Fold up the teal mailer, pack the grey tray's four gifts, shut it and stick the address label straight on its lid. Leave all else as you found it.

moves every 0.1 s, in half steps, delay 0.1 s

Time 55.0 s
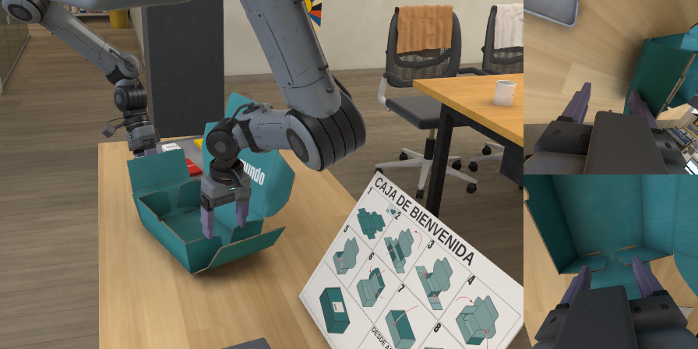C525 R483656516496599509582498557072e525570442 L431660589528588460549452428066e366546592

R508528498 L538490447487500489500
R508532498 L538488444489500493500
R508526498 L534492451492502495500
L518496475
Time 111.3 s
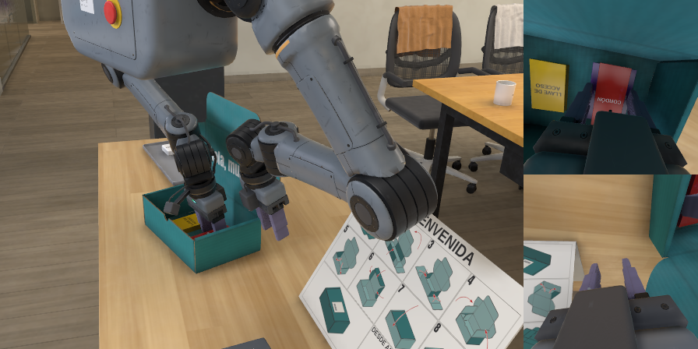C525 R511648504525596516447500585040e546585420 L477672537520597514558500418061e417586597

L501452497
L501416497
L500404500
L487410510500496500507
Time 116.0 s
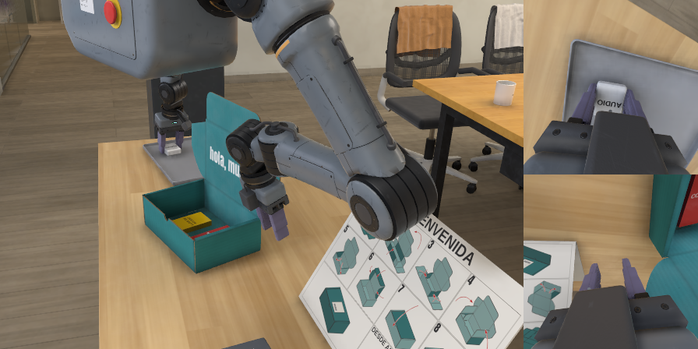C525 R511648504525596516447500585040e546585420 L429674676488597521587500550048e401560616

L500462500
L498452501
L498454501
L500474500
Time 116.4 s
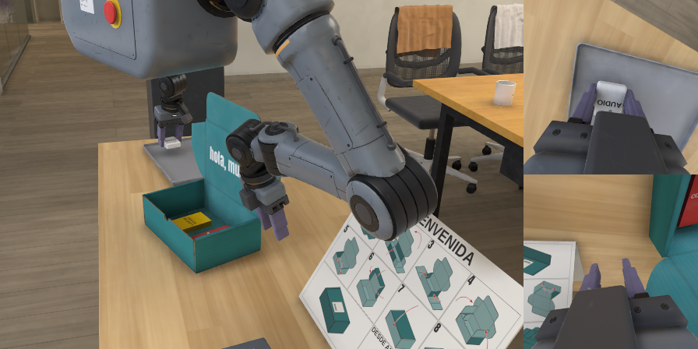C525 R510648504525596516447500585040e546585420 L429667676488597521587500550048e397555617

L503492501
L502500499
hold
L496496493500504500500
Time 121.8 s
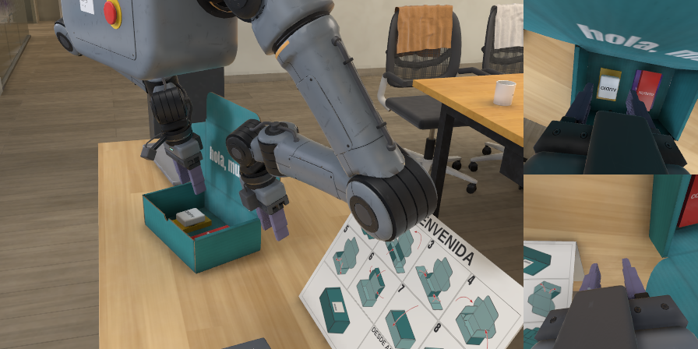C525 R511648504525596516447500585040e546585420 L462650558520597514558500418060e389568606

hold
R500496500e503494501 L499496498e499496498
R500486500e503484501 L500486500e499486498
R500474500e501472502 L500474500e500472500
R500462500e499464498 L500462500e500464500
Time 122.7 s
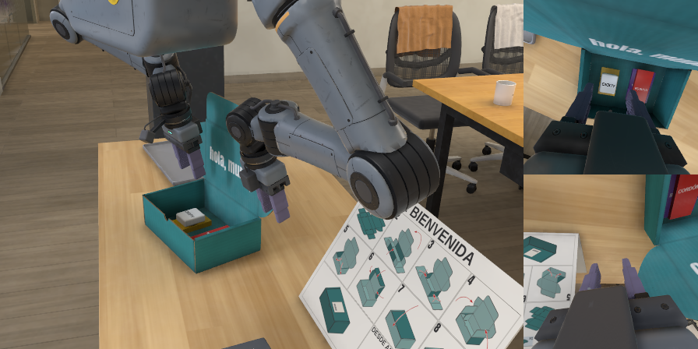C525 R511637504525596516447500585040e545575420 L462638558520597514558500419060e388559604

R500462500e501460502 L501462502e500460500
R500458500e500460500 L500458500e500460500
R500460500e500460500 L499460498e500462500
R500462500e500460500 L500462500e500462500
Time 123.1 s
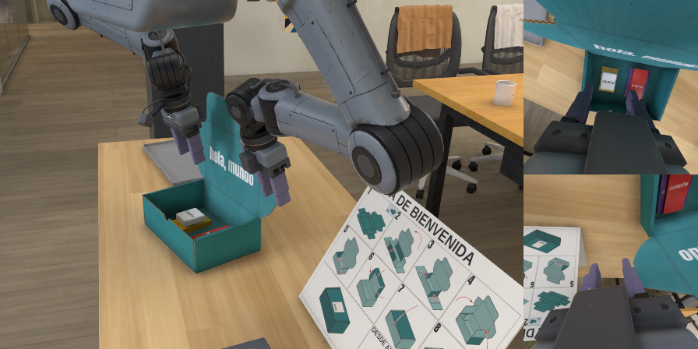C525 R510628504525595516447500585040e545567420 L462629558520597514558500419060e388550604

R500462500e500460500 L500462500e500460500
R500462500e501460502 L500462500e501460502
R500464500e501460502 L501462502e504460502
R500464500e501460502 L500464500e504458502
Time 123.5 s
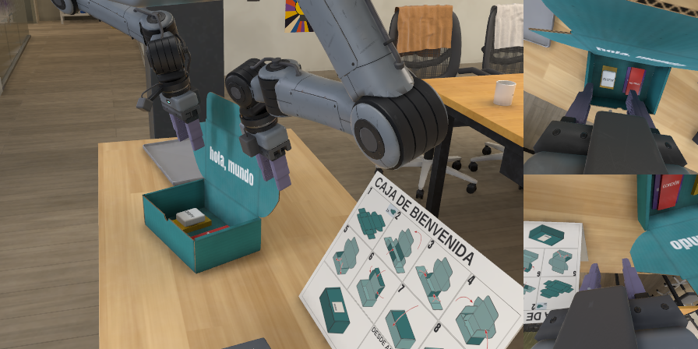C525 R510619504525596516447500585040e545558420 L462621558520597514558500419060e388541604

R500470500e506458506 L500470500e505454509
R500482500e506470506 L500482500e508464509
Re504488502
hold
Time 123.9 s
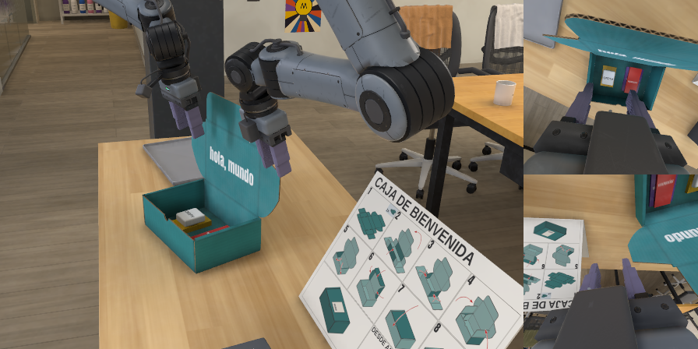C525 R511613504525595516447500585040e546549421 L462614558520597514558500419060e389532605

hold
hold
hold
B500500502
B499501512
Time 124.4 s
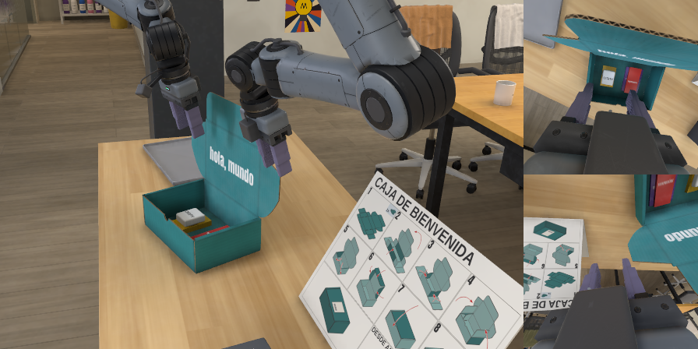C525 R511613504525596516447500585040e546549421 L462614558520597514558500419060e389532605

B498502528
B497502544
B496502555
B495503563
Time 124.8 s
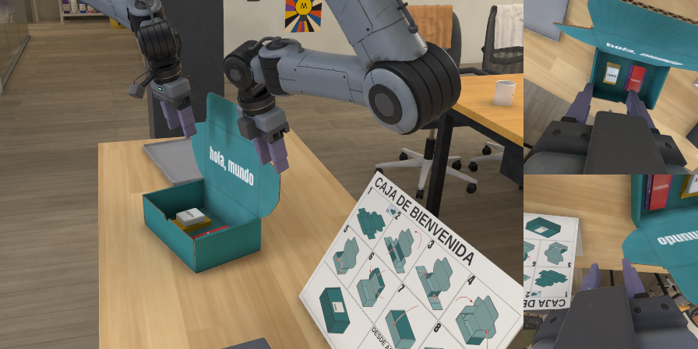C525 R508613508524595518440500580040e550549428 L456614558518597516564500423060e379532600

B494504567
B494504567
B495503562
B496502553
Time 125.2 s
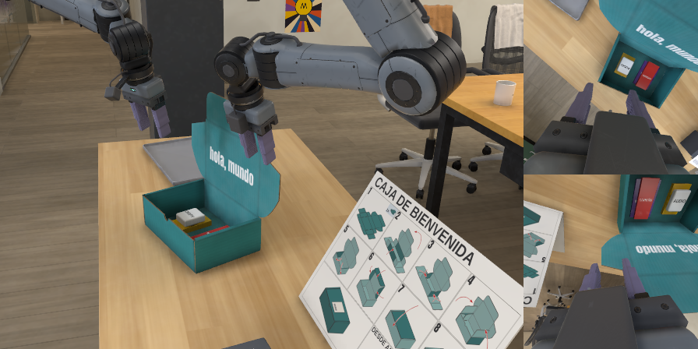C525 R501613518520596522425500566040e558549448 L439614556515597519578500438060e356532582

B497502541
B498501526
B499500510
hold
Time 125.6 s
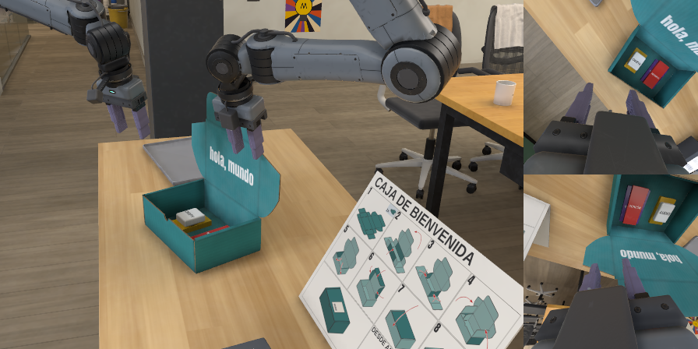C525 R495613523517596524417500556040e561549462 L429614553512597521586500449060e343532568

hold
hold
L500500500
hold
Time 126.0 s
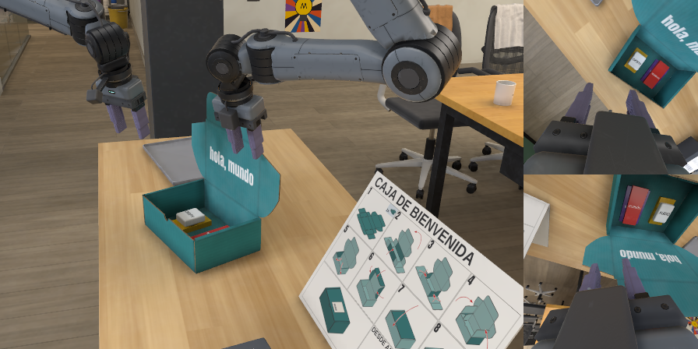C525 R496613523517596524417500556040e562549461 L429614553512597521586500449060e343532568

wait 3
R498500501501504502500
R498498504505508504500
R497496507506512506500
R495496508505516509500
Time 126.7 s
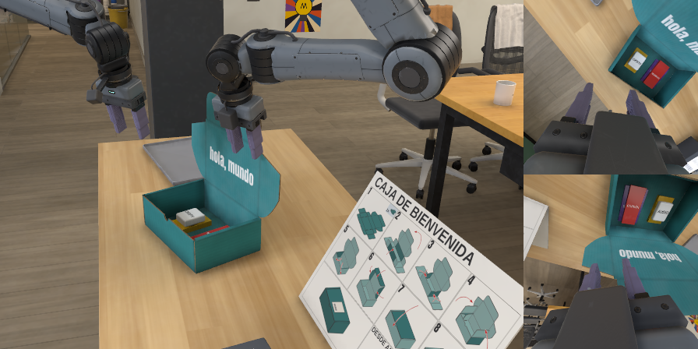C525 R495613523516595526419498558040e563549463 L429614553512597521586500449060e343532567

R492496507507518512500
R492494510510522513500e514490515
R493492511509526515500e512492516
R489494509510528520500e515488517
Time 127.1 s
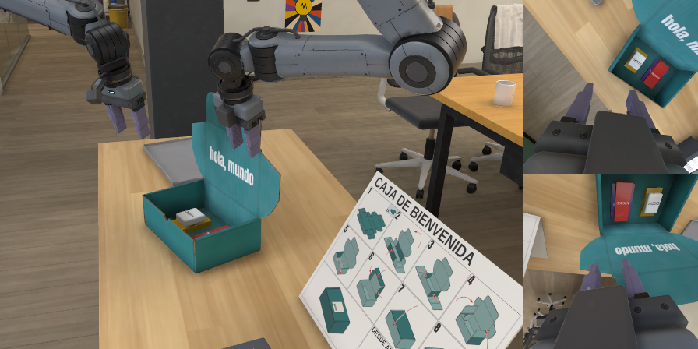C525 R494612526512595529429488569040e565547465 L430614553512597521586500449060e343532567

R491494508510532520500e517486520
R492492507508534521500e519484519
R490492503506536525500e519484516
R492494502504538526500e521482520
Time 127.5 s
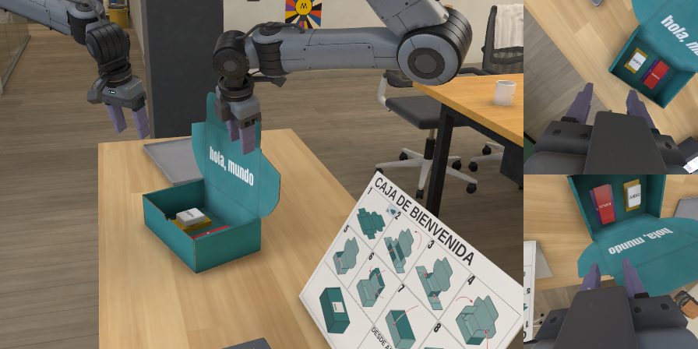C525 R492610527505594534450473582040e568544470 L429614553512597521586500449060e343532567

R494494501502540527500e520480521
R495494499501542528500e521478520
R495494496499542529500e520478518
R498496492498544527500e520476518
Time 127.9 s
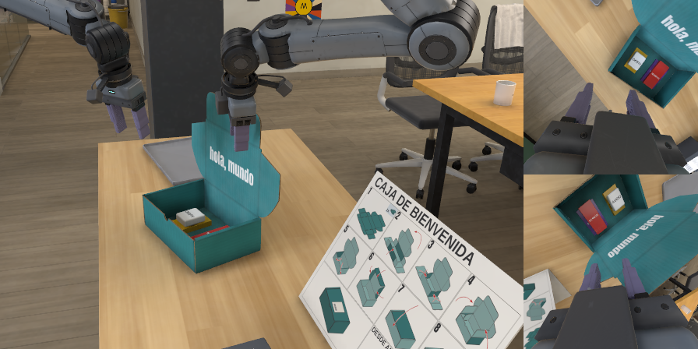C525 R490608528497593536484464592040e573539475 L429614553512597521586500449060e344532568

R498496489495544526500e519476516
R500494488492542526500e518474517
R504496488490542525500e517474516
R506498487488542523500e516474514
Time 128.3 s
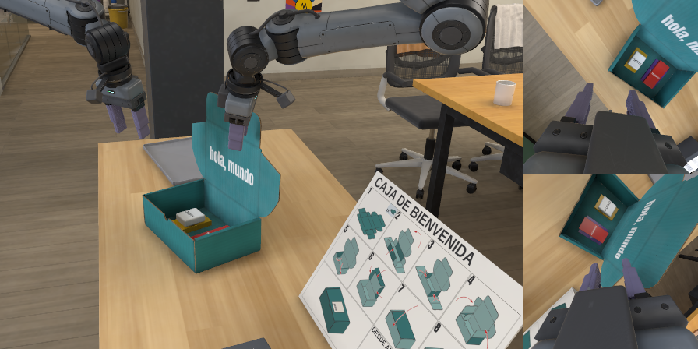C525 R490607526489593535522468592040e577534479 L429614553512597521586500449060e343532567

R505498485487540522500e516476514
R505498485488540519500e516476514
R507498484487538517500e514478512
R507498484487534517500e512478509
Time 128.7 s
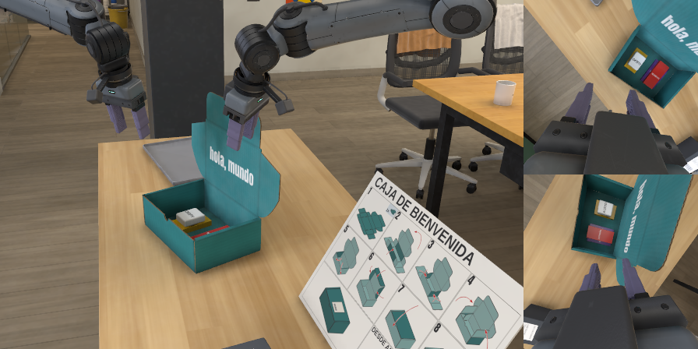C525 R491607523484594531554482582040e581528482 L429614553512597521586500449060e344532568

R510498485488530514500e510478505
R509498488490528511500e510480508
R507498489491524508500e507486508
R505498490491520508500e505488504
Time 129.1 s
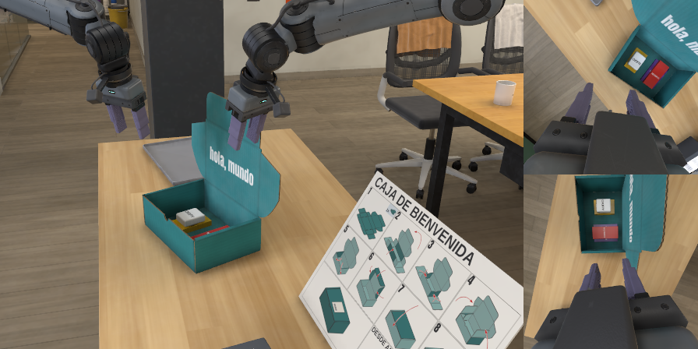C525 R493606519481595527574496567040e583524483 L429614553512597521586500449060e343532567

R505498492492516507500e505488504
R504500495495510503500e502494503
R501500497497506502500
R499500498
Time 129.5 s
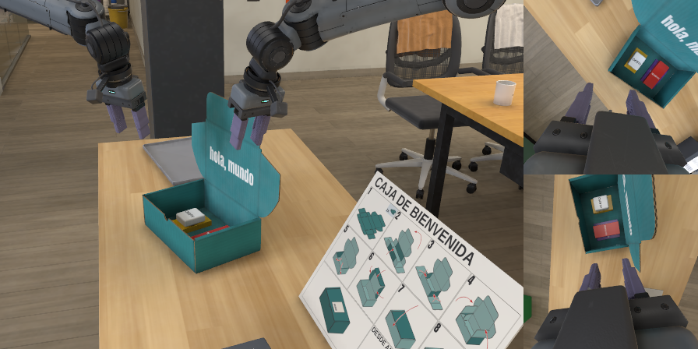C525 R494606518480595524581503558040e584521484 L429614553512597521586500449060e344532567

hold
hold
R536516506502500499496 L509490506500522500477
R572532510 L519480516499544498500
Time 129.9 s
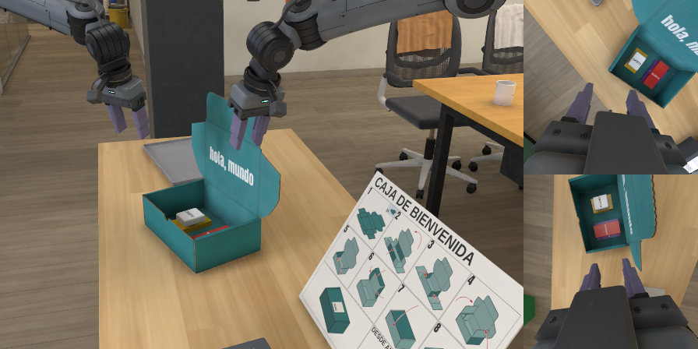C525 R495606518479595523582504557040e584521484 L429614553513597520585500447060e344532567

R583542510 L531478523498552497500
R570546511e511474465 L529482529499552498500
R542530507 L531486535499550498500
L534490540499550498500
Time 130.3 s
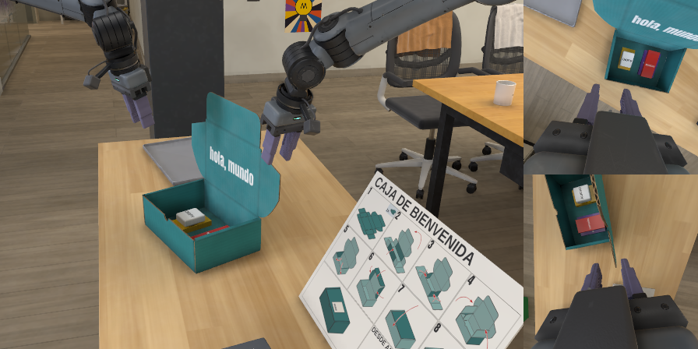C525 R511615520480595524582503557036e588515473 L436609559521597513558498418037e346530572

R500502500 L536492544499552498500
L537494545499552498500
L539498549499550498500
L537502550499550498500
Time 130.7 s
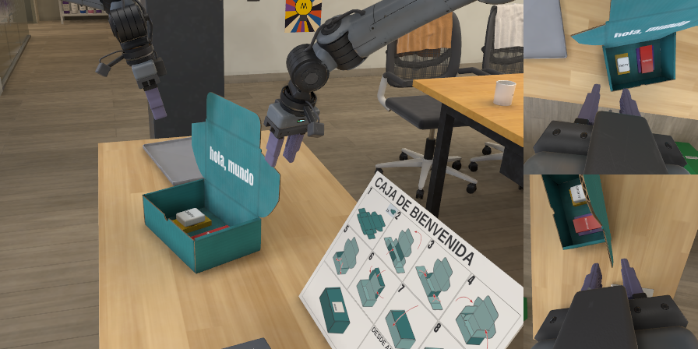C525 R512616520480595524582503557036e589514472 L444608569526597503521497402037e351529578

L536504548498550497500
L535506549498552497500
L533508550499552498500
L534510547499550498500
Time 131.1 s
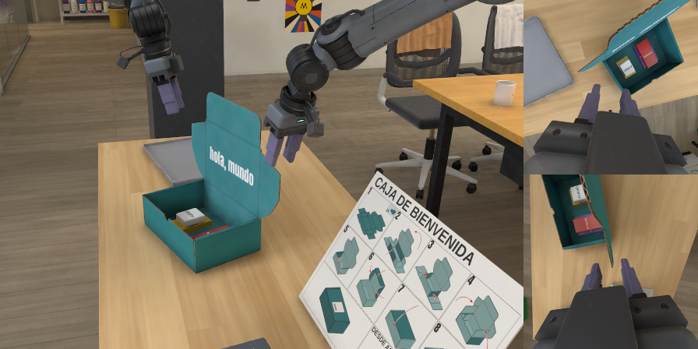C525 R512616520480595524582503557036e588514472 L452609580527596491482496402037e359529585

L528512542499550498500
L524514539501552497500
L519516535501552497500
L516516530499550498500e551492525
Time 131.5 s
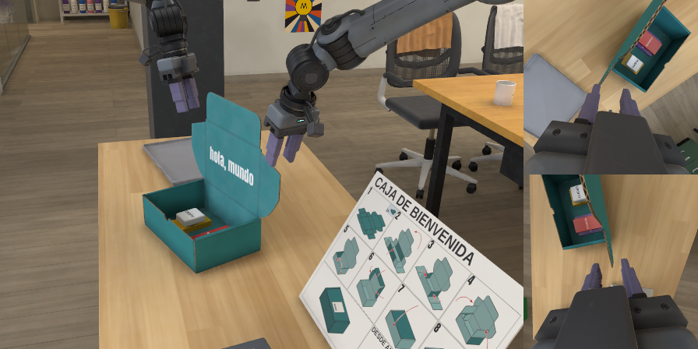C525 R512616520480595524582503557036e588514472 L458612589523595480445496417037e370530591

L509518523499550498500
L503516517501548497500e543488521
L501510509500530500500e525488515
L500504504500510500500e509494506
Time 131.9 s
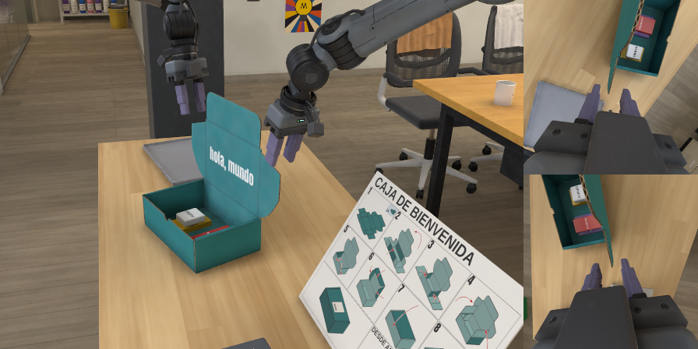C525 R512616520480595524582503557036e589514472 L459615594515595473419496442037e381528595

hold
hold
R495526508 L505526492
R489554513 L508554483
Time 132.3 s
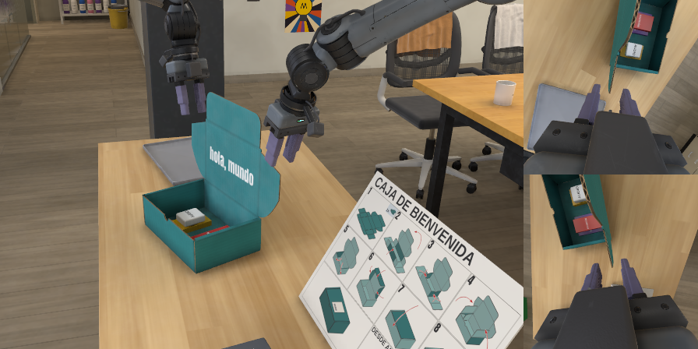C525 R512616520480595524582503557036e589514472 L460616594515595473418497443037e382527596

R488562514500498500500 L509562480502498499500
R489556513 L508556483
R494534509 L505534490
L501512497
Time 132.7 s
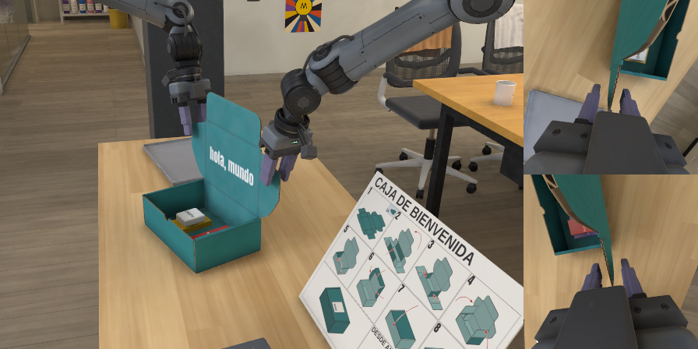C525 R509629523480595524582503557036e585522478 L461629590515595473418497442037e385533593

hold
R500500500500500500464 L500500500500500500464
hold
hold
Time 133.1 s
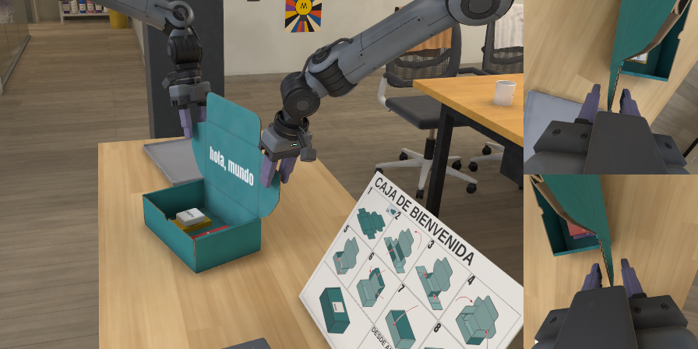C525 R509630524480595524582503557036e584523478 L462630590515595473418497442037e386533593

hold
hold
hold
hold
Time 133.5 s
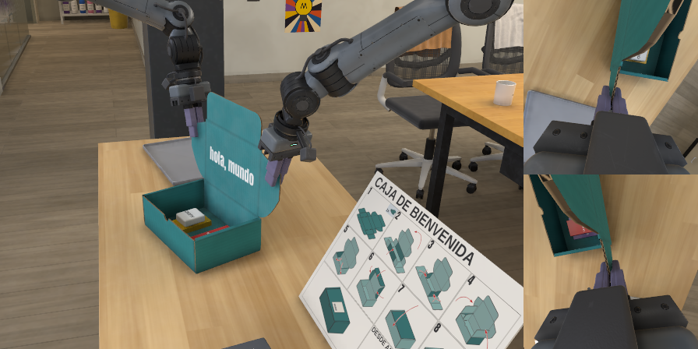C525 R509630524480595524582503557006e584523478 L462630590515595473418497442007e386533593

hold
R500500500500502500500 L500498500500496500500
R496500498500516500500 L495498496500484500500
R490500495499530498500e493512497 L490500492500470500500
R484500493499536498500e490516499 L487500489500464500500
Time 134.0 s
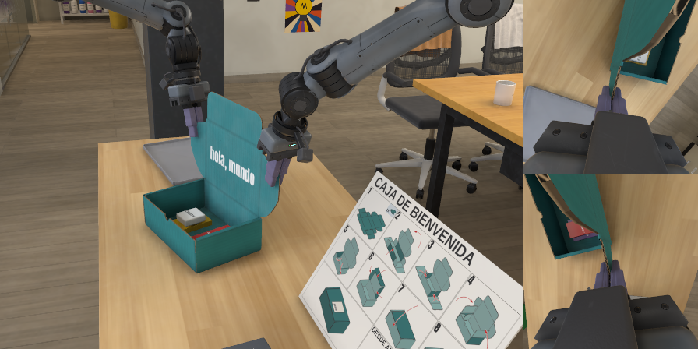C525 R509630523482595525586503550006e584524477 L461629590517595475424497435007e384534592

R485500495500536500500e488520496 L489498490500464500500
R486500497500536500500 L493498488500464500500
R486500497500538500500 L493500488500462500500
R485500498498538501500 L493500488500462500500
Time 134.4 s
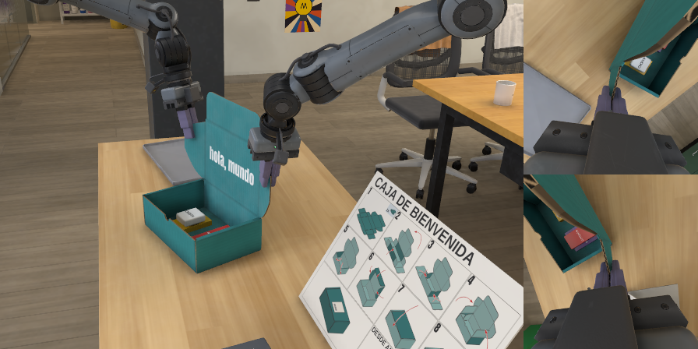C525 R505629522490595529597502525006e581528477 L459629587523595481445497417007e376535589

R486500499498538501500 L494500487501462502500
R486500499499536498500 L496500486501464502500
R484500500499536498500 L493500485500464500500
R483500503500536500500e478528502 L496500486500464500500
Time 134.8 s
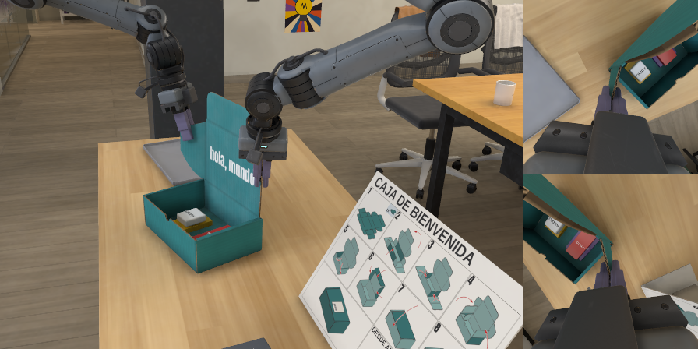C525 R502629521499596529600502496006e577534475 L457629584527596489471498404007e369537584

R485500502500536500500e477528500 L498500485501464502500
R487500506498536501500e474530492 L501500486501464502500
R485500507498536501500e470532490 L498500485501464502500
R487500506500536500500e468532486 L501500486500464500500
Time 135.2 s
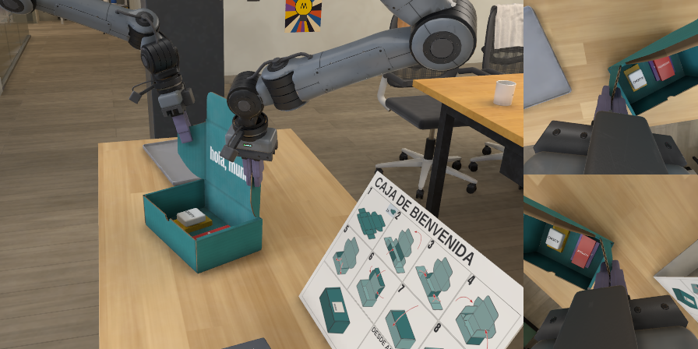C525 R499629522508596528595502468006e572540474 L457629581528596498499498400007e365539580

R487500506500536500500e466532483 L502500485500464500500
R488500507499536498500e464530487 L504500484501464502500
R487500510499536498500 L503500486501464502500
R487502510500536500500 L503500486500464500500
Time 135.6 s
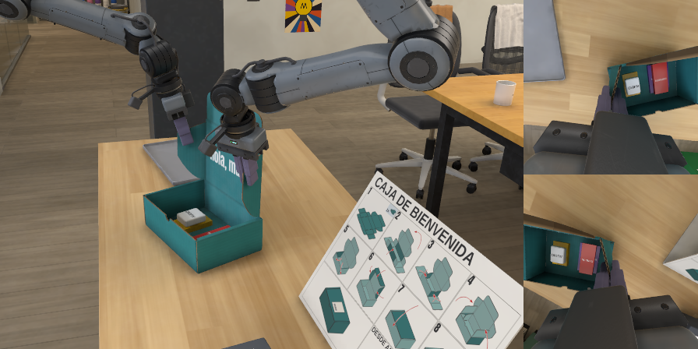C525 R496629523516596524582500443006e565548471 L457629578527596507527499404007e364541576

R487502510500536500500 L505500485500464500500
R490500511500536500500 L508500486501464502500
R491500512500536500500 L509500488501464502500
R491502512500536500500 L509500488500464500500e513520483
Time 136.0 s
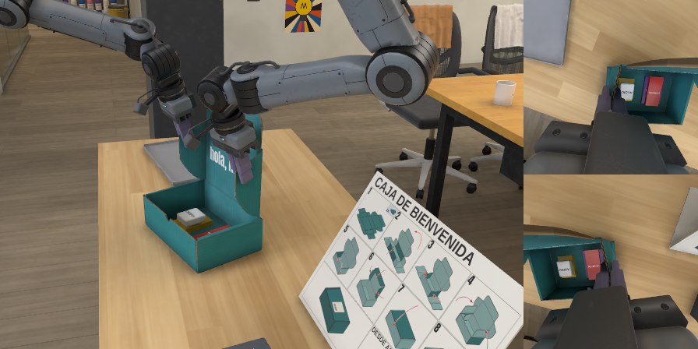C525 R494629526522596518563500422006e557553470 L458629575524596515553500415007e364545571

R491502512500536500500 L509500488500464500500e515520482
R494502513498536501500 L510500489501464502500e517524478
R494502513498534501500 L510500489501466502500
R498502508500520500500 L506500494500480500500
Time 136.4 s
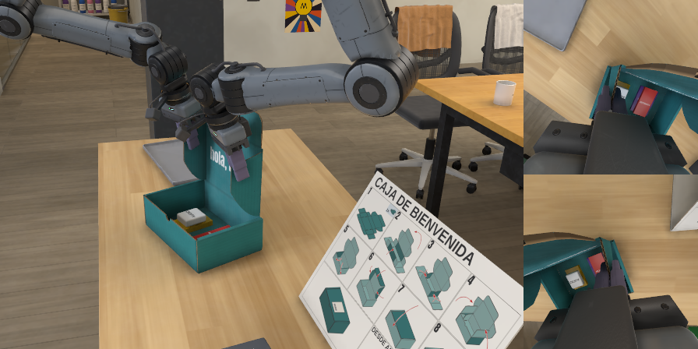C525 R492629529527596510539499408006e549558470 L460629572518596522574501433007e367550567

R498502501500504500500
R502502496501486502500 L496500505500514500500
R505500490501470502500 L491500508499528498500
R507500489501464502500 L489500509497534499500
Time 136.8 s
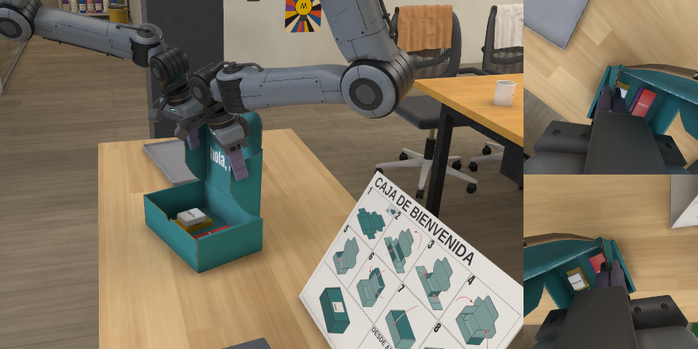C525 R492629528527596511540499408006e548559470 L460629573519596521573501432007e368551566

R507502489501466502500 L490500511500534500500
R509502488500466500500 L493500511500534500500
R509502488500466500500 L493500511499534498500
R510502489500466500500 L493500511497534499500
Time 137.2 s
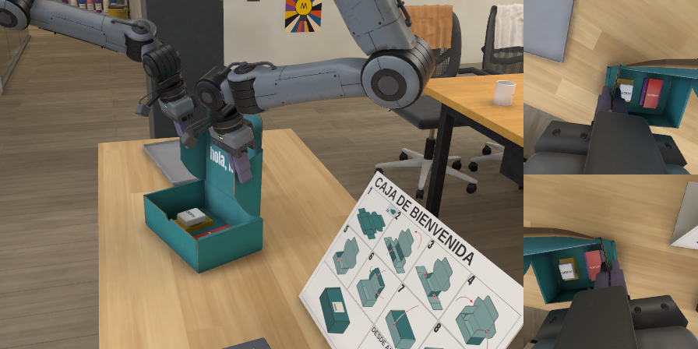C525 R494629526522596518563500423006e555555469 L458629575524596515552500415007e365546571

R510502489500464500500 L494500513500534500500
R511502491501464502500 L494500513500534500500
R511502491501466502500 L496500512498532501500
R512502493500466500500 L497500514500534500500e505482523
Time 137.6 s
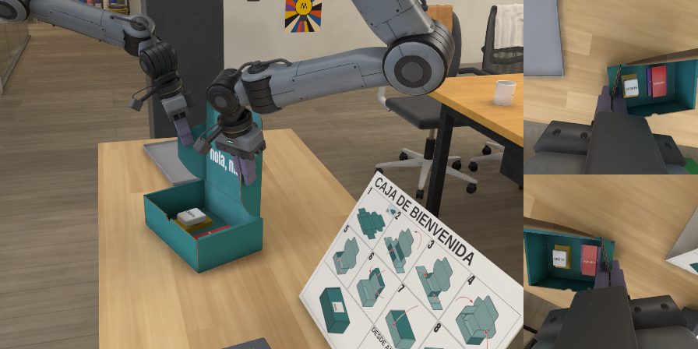C525 R496629524515596524582501443006e563549470 L457629578527596507527499404007e363542575

R512502493500466500500e533470520 L497500514500534500500
R513502494500464500500e534468521 L498500513500534500500
R513502494500468500529 L500500512498530501529
R508502498500480500500 L500500507498518501500
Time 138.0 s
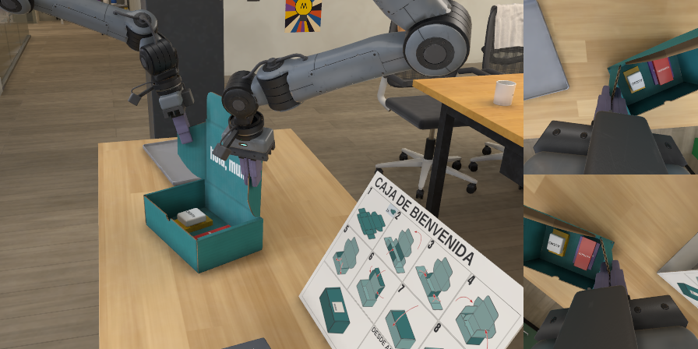C525 R499629522508596527594502466006e570543474 L457629581528596499501498400007e364539580

L499500503500506500500
hold
hold
hold
